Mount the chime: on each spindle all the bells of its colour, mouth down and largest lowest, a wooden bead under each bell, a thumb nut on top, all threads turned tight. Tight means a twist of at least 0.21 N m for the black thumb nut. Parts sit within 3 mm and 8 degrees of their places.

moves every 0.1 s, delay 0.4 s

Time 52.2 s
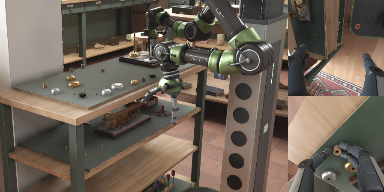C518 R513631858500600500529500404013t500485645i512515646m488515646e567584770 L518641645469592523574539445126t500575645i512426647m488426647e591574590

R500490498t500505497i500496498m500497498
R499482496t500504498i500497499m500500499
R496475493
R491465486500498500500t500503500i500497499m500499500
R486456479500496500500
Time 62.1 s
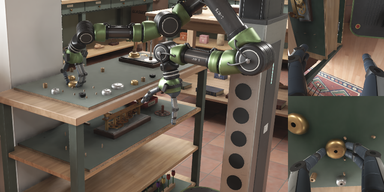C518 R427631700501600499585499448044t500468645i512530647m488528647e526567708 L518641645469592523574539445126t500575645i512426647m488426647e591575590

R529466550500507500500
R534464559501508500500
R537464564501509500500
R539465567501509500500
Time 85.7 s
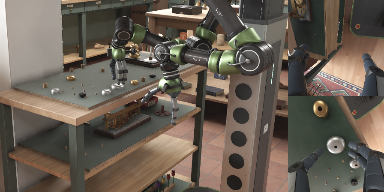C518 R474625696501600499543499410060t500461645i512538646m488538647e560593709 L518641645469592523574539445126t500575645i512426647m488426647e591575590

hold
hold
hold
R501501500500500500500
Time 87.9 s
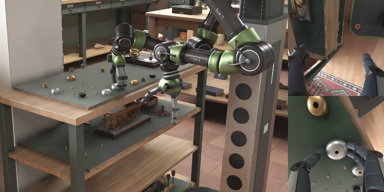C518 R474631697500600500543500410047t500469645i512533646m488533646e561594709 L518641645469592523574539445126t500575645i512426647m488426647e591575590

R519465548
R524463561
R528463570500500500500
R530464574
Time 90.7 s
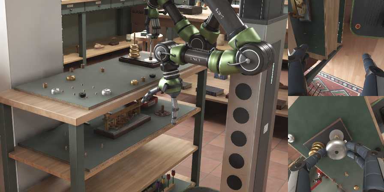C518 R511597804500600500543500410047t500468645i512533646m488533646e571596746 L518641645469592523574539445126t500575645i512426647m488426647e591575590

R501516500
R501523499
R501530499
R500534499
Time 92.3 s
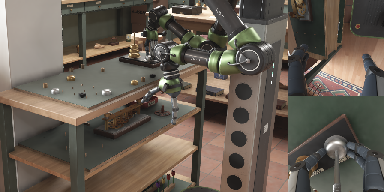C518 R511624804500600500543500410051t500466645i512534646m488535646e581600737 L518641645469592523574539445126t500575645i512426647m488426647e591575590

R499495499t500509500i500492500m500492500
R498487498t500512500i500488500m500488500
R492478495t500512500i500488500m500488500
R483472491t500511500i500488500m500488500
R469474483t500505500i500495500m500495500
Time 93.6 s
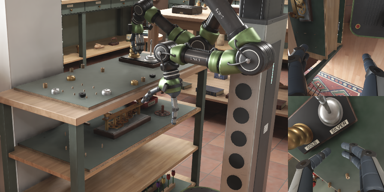C518 R487615789500600500543500410023t500480645i512520646m488521646e565595739 L518641645469592523574539445126t500575645i512426647m488426647e591575590

R444516459
R453514465
R465511474
R477507483
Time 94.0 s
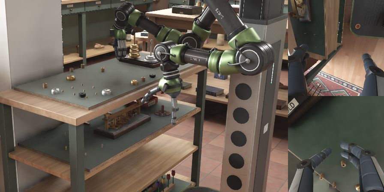C518 R466620773500600500543500410021t500481645i512519646m488519646e553590735 L518641645469592523574539445126t500575645i512426647m488426647e591575590

hold
hold
R500500499
hold
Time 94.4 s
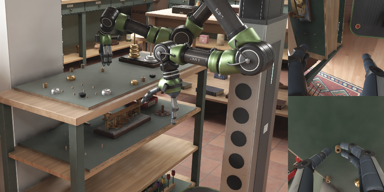C518 R453624763500600500543500410022t500480646i512519646m488520647e544585732 L518641645469592523574539445126t500575645i512426647m488426647e591575590

hold
R501509500
R502518501
R502520501
R502515501t500505500i500497501m500495500
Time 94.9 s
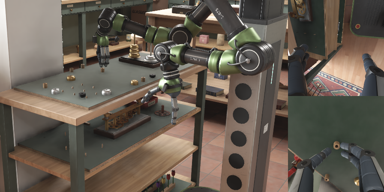C518 R452624762500600500543500410022t500480646i512519646m488520647e543584732 L518641645469592523574539445126t500575645i512426647m488426647e591574590

R501509500t500506500i500496501m500494500
Rt500506500i500496500m500494500
Rt500506500i500494500m500494500
Rt500506500i500494500m500494500
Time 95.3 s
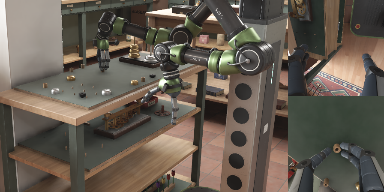C518 R452630762500600500543500410020t500481646i512518646m488519647e544585732 L518641645469592523574539445126t500575645i512426647m488426647e591575590

Rt500502499i500499499m500499499
Rt500504497i500497498m500497498
R501496500t500507497i500495498m500496498
R502490500t500506497i500495498
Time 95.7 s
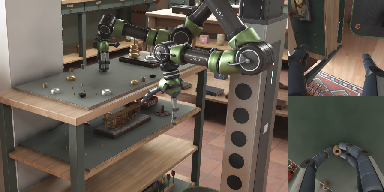C518 R452631762500600500543500410009t500487646i512514647m488513647e544585732 L518641645469592523574539445126t500575645i512426647m488426647e591574590

R506483503t500505498
R512477507
R523470515
R534464522
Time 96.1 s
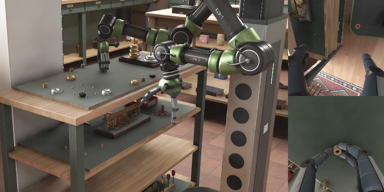C518 R452630762500600500543500410008t500488645i512514647m488512647e544585732 L518641645469592523574539445126t500575645i512426647m488426647e591575590

R545461529
R553459534
R558460537500500499500
R560461538
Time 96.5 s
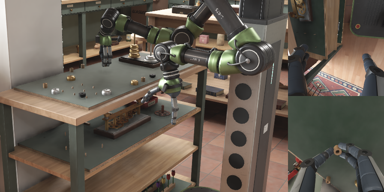C518 R458621767499600500543500410008t500488645i512514647m488512647e547587733 L518641645469592523574539445126t500575645i512426647m488426647e591574590

R561463539
R562466540
R563468541
R563472540
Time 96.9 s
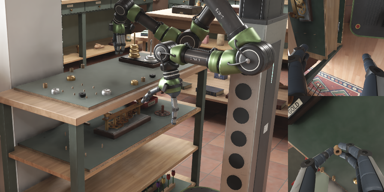C518 R475609779500600500543500410008t500488645i512514647m488512647e556591738 L518641645469592523574539445126t500575645i512426647m488426647e591575591

R560478538
R554484534
R543491527
R531495520
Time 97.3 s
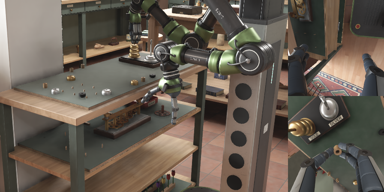C518 R494598793500600500543500410008t500488645i512514647m488512647e563593743 L518641645469592523574539445126t500575645i512426647m488426647e591575591

R518498511
R509499505
hold
hold
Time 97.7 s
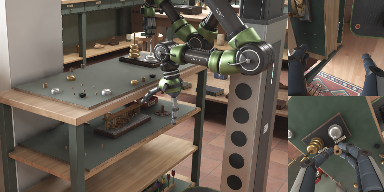C518 R509594803500600500543500410008t500488645i512514647m488512647e568594747 L518641645469592523574539445126t500575645i512426647m488426647e591575591

hold
R500505500498500499500
R499510500496500498500
R499512500
R500512500
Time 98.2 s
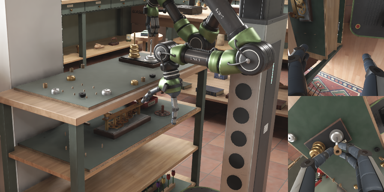C518 R511594804500600500543500410008t500488645i512514647m488512647e569595747 L518641645469592523574539445126t500575645i512426647m488426647e591575590

R501514500
R501519500
R501527500
R501533499
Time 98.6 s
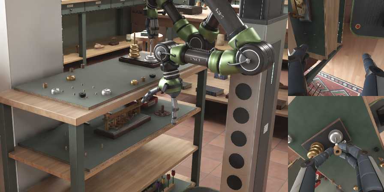C518 R511597805502600496543496410008t500488645i512514647m488512647e569595747 L518641645469592523574539445126t500575645i512426647m488426647e591575590

R501537499
R501537499
R500533499
R500527499t500503499
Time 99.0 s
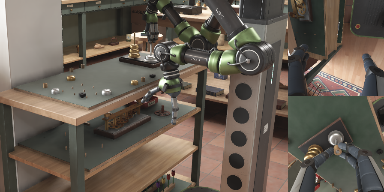C518 R511605805502600496543495410008t500488645i512514647m488512647e572596745 L518641645469592523574539445126t500575645i512426647m488426647e591575590

R500517499t500501500i500499500m500499500
R501509500t500499500i500501500m500501500
R501503500t500498500i500502500m500502500
Rt500497500i500504500m500504500
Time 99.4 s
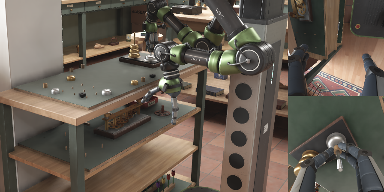C518 R511617805502600496543495410008t500488645i512514647m488512647e576598741 L518641645469592523574539445126t500575645i512426647m488426647e591575590

Rt500496500i500504500m500505500
Rt500495500
Ri500501500
hold
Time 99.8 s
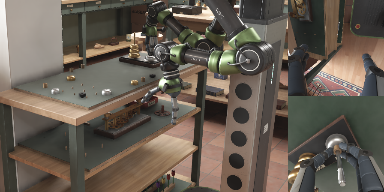C518 R511619805502600496543496410013t500486645i512516647m488514647e577599741 L518641645469592523574539445126t500575645i512426647m488426647e591575590

R501495500t500492500i500506500m500507500
R502487500t500484500i500515500m500516500
R507478505t500485500m500515500
R514472511
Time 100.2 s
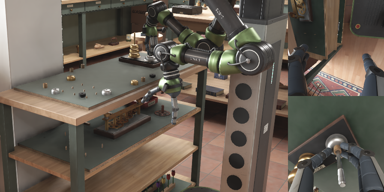C518 R511619805502600496543496410021t500481645i512519647m488518647e577599741 L518641645469592523574539445126t500575645i512426647m488426647e591575590

R517475521
R516483532501500500500
R506495544
R491506554501500501500
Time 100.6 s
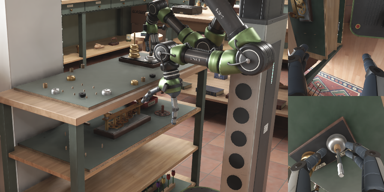C518 R513614806502600496543496410050t500466646i512533647m488533647e576598742 L518641645469592523574539445126t500575645i512426647m488426647e591575590

R476514560502500501500
R464519562
R458521563502500501500
R455522562
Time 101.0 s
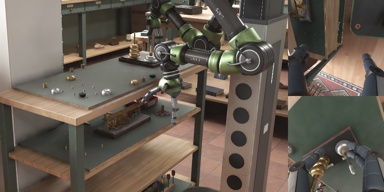C518 R515611819502600497543496410052t500464646i512534647m488534647e573595750 L518641645469592523574539445126t500575645i512426647m488426647e591575590

R457522560
R462520556
R470517547
R479513536
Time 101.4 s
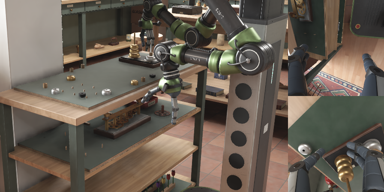C518 R502617839501600498543497410053t500464646i512534647m488534647e563586763 L518641645469592523574539445126t500575645i512426647m488426647e591575590

R487508523
R493504512
hold
hold
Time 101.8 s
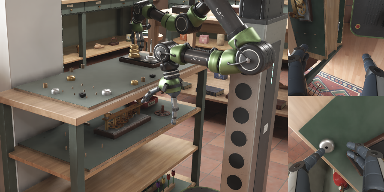C518 R490624856501600498543497410053t500464646i512534647m488534647e553572775 L518641645469592523574539445126t500575645i512426647m488426647e591574590

hold
hold
hold
hold
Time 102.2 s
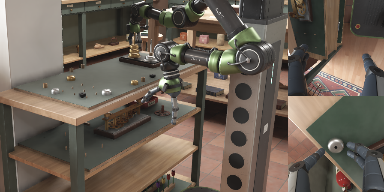C518 R488625859501600498543498410053t500464646i512534647m488534647e552569778 L518641645469592523574539445126t500575645i512426647m488426647e591574590

R500509499501500500500
R500518499502500501500
R501521499
R501516499
R501509500
hold
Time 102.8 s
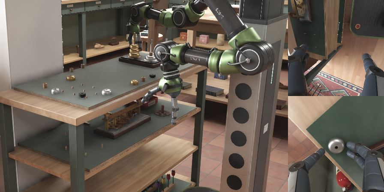C518 R488627859501600499543499410053t500464646i512534647m488534647e552569777 L518641645469592523574539445126t500575645i512426647m488426647e591574590

hold
Ri500501500
hold
hold
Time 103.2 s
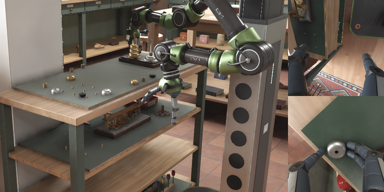C518 R488631859500600500543500410053t500464646i512534647m488534647e552570777 L518641645469592523574539445126t500575645i512426647m488426647e591574590

hold
R501501499500500499500t500504500i500496500m500496500
Rt500505500i500495500m500495500
Rt500505500i500495500m500495500
R501502499500500500500t500505500i500495500m500495500
Rt500505500i500495500m500495500
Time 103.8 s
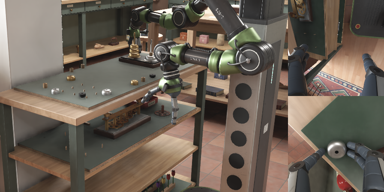C518 R488631859500600500543500410052t500465646i512534647m488535647e552569778 L518641645469592523574539445126t500575645i512426647m488426647e591575590

Rt500505500i500495500m500494500
Rt500501500i500499500
Rm500494500
Rt500503499i500498499m500498499
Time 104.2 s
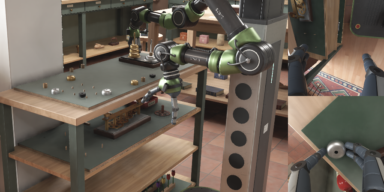C518 R488631859500600500543500410044t500469646i512529647m488532647e552569778 L518641645469592523574539445126t500575645i512426647m488426647e591574590

R501502499t500507499i500495499m500496499
R501501499t500509498i500494499m500495499
R501497499
R501492497m500495499
R503483494i500494499
R505474488
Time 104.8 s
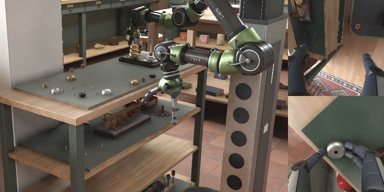C518 R488631859500600500543500410042t500470646i512528647m488528647e552569778 L518641645469592523574539445126t500575645i512426647m488426647e591575590

R510464476
R514456464
R518449452
R521447444500500500500
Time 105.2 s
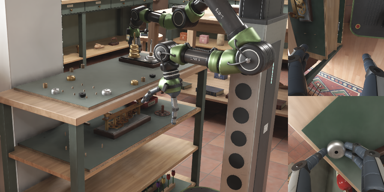C518 R488629858500600500543500410040t500471645i512528647m488528647e553571776 L518641645469592523574538445126t500575645i512426647m488426647e591574590

R524448438
R526450434500500500500
R527455431
R527461430
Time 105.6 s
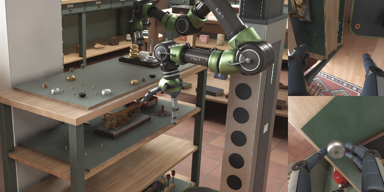C518 R493615847500600500543500410040t500471645i512528647m488528647e558581767 L518641645469592523574539445126t500575645i512426647m488426647e591574590

R527471432
R525482437
R520495449
R514503463
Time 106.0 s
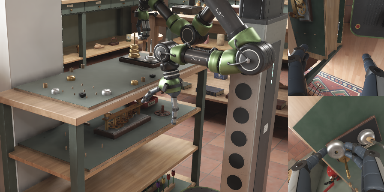C518 R502599827499600501543502410040t500471645i512528647m488528647e563589757 L518641645469592523574539445126t500575645i512426647m488426647e591574590

R508505479
hold
hold
hold
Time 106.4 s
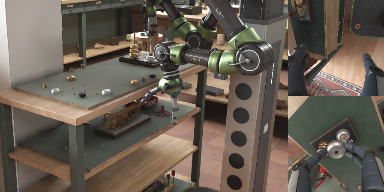C518 R510594808499600501543501410040t500471645i512528647m488528647e569594748 L518641645469592523574539445126t500575645i512426647m488426647e591575590

R501500499
hold
R501504499
R501511499
